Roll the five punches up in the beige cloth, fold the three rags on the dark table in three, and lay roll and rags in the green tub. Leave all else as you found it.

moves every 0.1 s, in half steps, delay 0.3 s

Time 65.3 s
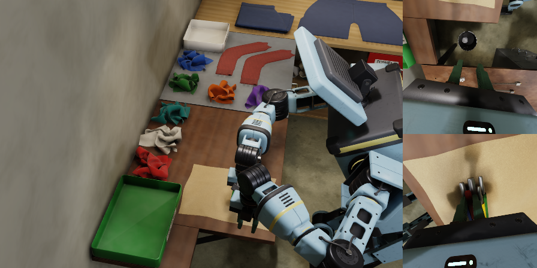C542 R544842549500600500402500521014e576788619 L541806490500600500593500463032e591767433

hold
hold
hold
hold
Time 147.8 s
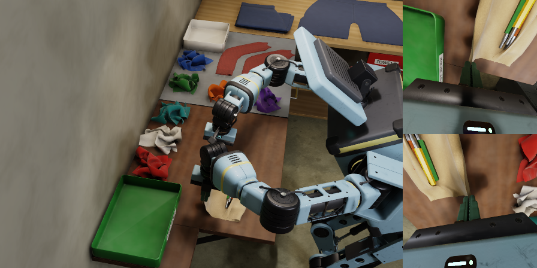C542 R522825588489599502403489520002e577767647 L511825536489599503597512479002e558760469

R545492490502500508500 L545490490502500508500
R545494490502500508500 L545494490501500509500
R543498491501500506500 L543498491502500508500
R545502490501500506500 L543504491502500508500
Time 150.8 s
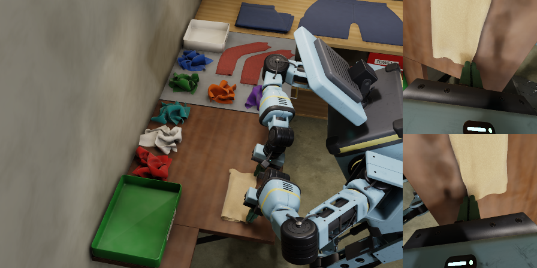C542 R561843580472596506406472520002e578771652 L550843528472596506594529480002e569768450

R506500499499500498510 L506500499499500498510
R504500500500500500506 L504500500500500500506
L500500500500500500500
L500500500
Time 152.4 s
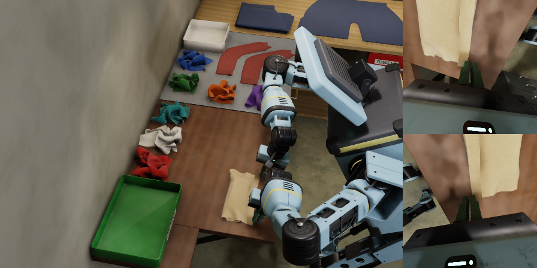C542 R567843579479598505404479520006e578772652 L556843527479598505596521480006e570768450

hold
R498490501497500495512 L499490505497500495512
R495480503495500487524 L494482510497500488524
R482482506494500482500 L482484513496500481500
R474492506495500480512 L470494508495500480510
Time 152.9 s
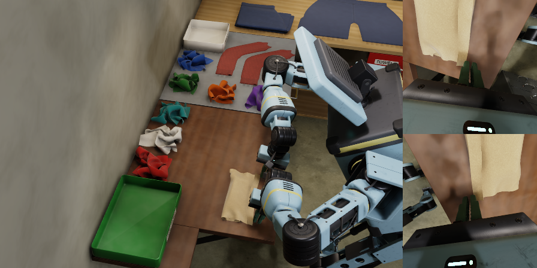C542 R567843579480598505404479520006e578772651 L556843526480598505596521480006e570768449

R477506504495500480500 L473504504495500480500
R485516502496500481500e500512500 L485514502496500481500e487498521
R494524501 L495520503498500489500
R498526501 L498522501
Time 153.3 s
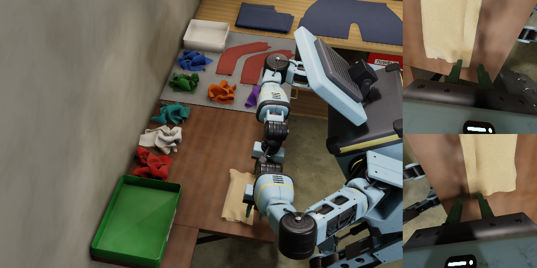C542 R564840580492600501402491520037e578773654 L553840529491600502598509480036e567765453

R502522499500500500500 L502518499
R502512499 L502512499500500500500
R504506500 L504506500
R509502499 L509502499
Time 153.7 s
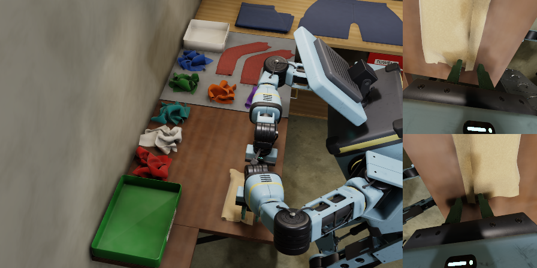C542 R562844580500600500402500521037e578776654 L551844529500600500598500480036e565766456

R514500496 L514500496
R518500494 L518500494
R519500496 L519500496
R521500497 L520500498
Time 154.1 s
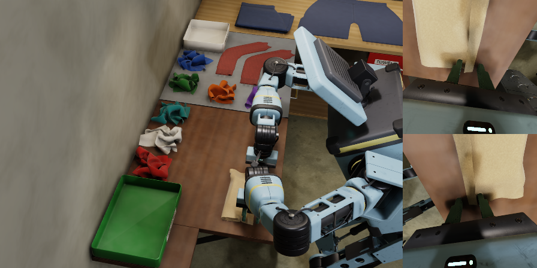C542 R563846580500600500402500521037e578777654 L552845529500600500598500480036e565767456

R521500497 L520500495
R520500495 L520500495
R520500495 L520500495
R520500495 L521500497
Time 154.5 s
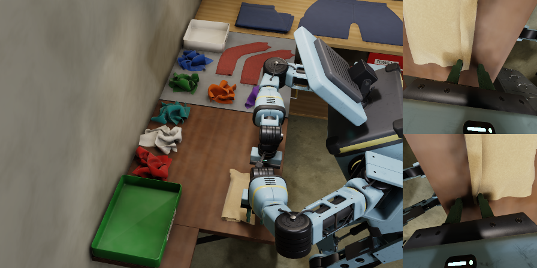C542 R567846579500600500402500521037e578777654 L556845528500600500598500480036e566767455

R519500496 L520500495
R517500497 L519500496e502494496
R516500495 L514500496
R512500497 L511498498
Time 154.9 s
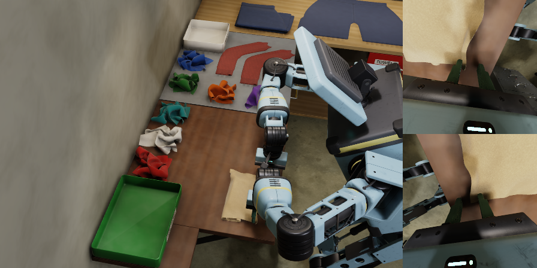C542 R572846578500600500402500521037e578777654 L560845527500600500598500480036e567768453

R506500499 L506500499
hold
hold
L500500500
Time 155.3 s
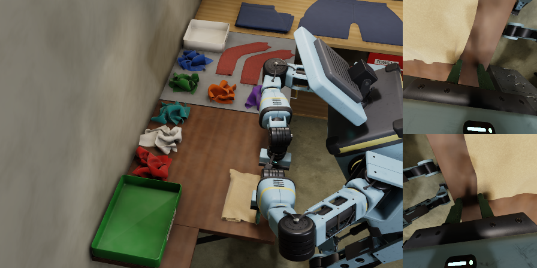C542 R575846577500600500402500521037e578777653 L564845526500600500598500480036e568767452

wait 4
R501482502 L499484503
R501464506500498500500 L497466506
R503454517500492500500 L492458514
R503454526500484500500 L486460524
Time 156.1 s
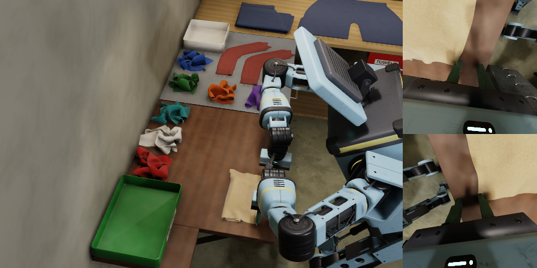C542 R575846577500600500402500521037e578777653 L564845526500600500598500480036e568767452

R504460527500474500500 L481468527
R504466530500468500500e513472527 L481474527500500500508
R506468534500466500500 L479478531
R505468541500466500500 L478482534500500500518e481482534
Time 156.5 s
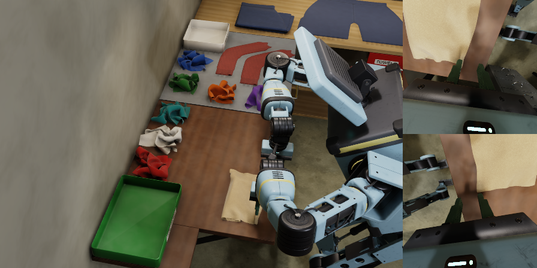C542 R576836581500600499401500512037e579772657 L562836530500600500598500480036e567763454

R507472544502466499500 L476486537
R508472549502466499500 L472488539500500500511
R508472553500466500500 L470492540
R509472559500466500500 L469494541500500500511
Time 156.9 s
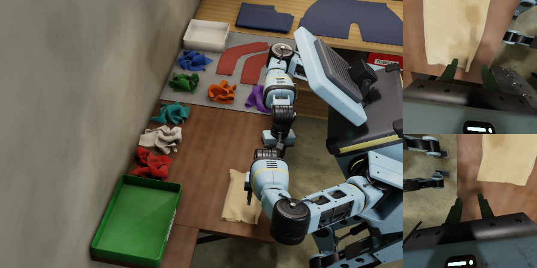C542 R577828590500600499401500483037e584766667 L556832538500600500598500480054e562759462

R510474564502466499500 L470496543
R510474568502466499500 L470498543500500500511
R511476570500468500500 L470504540
R512478572500468500500 L471508538500500500511
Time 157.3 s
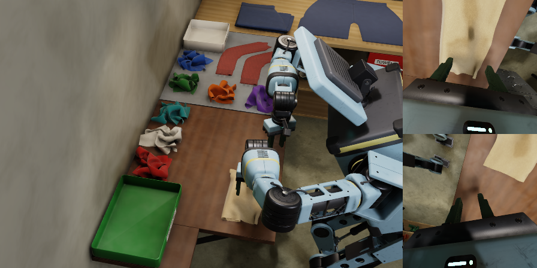C542 R579822603500600499409500459037e592764679 L550830547501600500598499480076e557759472

R510480573500470500500e563494556 L475512533e488504535
R510480573502472499500 L478514529e490500531
R510482564503476501500 L484514523
R511486554500480500500 L488516516
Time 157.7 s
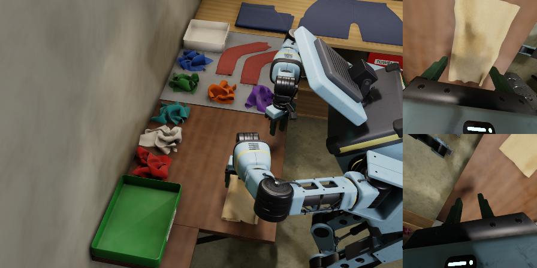C542 R581818616500600499420499440037e602764689 L544831554501600499598499480098e554760478

R507490540500486500500 L493516508
R504494530502490499500 L496516505
hold
R500500504 L500504500
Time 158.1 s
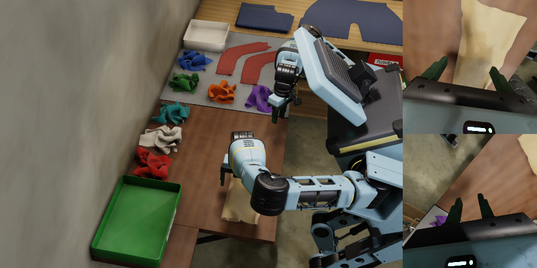C542 R583814630500600499432499427037e617765700 L541835559501600500598499480098e552761485

hold
hold
L500500500500500500494
L500504500
L500510500
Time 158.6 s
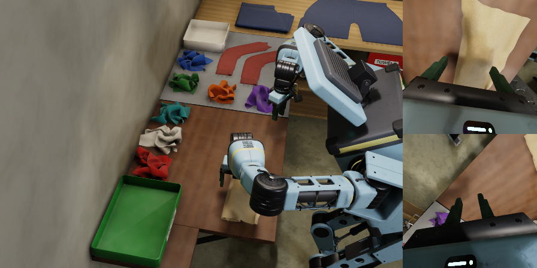C542 R583814632500600499433500426037e618765701 L541836559501600500598499480098e552762485

L500512500
L500512500
L500512500
L500512500500500500496
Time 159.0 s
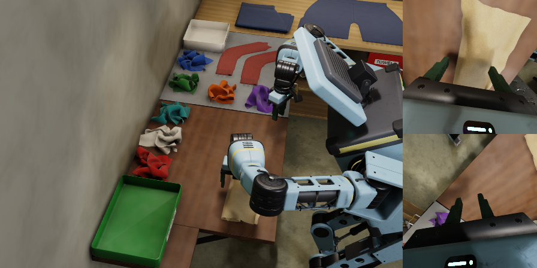C542 R584814632501600499433500426037e618765701 L541837559501600500598499480092e552762485

L500512500
L500512500
L500512500
L500510500
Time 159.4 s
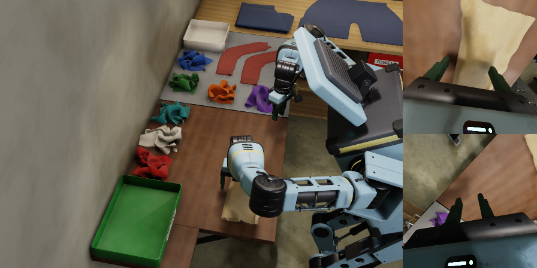C542 R584814632501600499433500426037e618765701 L541840559501600500598499480088e552764486

L500510500
L500512500
L500512500
L500510500
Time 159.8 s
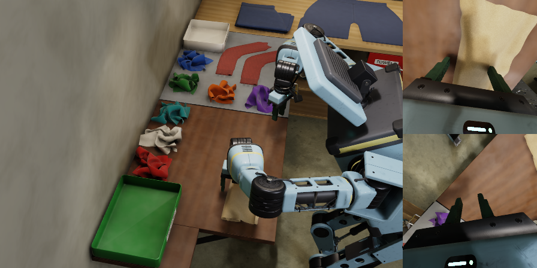C542 R584814632501600499433500426037e618765701 L541843559501600500598499480088e551765486

L500508500
hold
hold
hold
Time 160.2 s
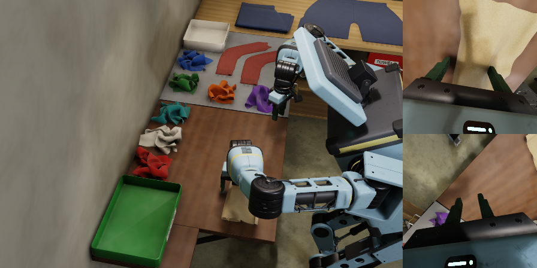C542 R584814632500600499433500426037e618765701 L541845559501600500598499480088e551766486

hold
L500502500501500502493
hold
hold
